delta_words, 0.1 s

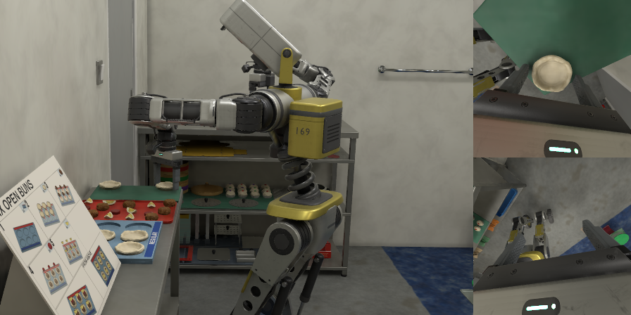R 98 294 2269, 0 100 0, 52 0 85, 110. L -225 541 2043, 0 100 0, -73 0 68, 85. Camera 1429, 1 21 98, 100 -3 0

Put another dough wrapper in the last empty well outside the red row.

L right 0 close 21
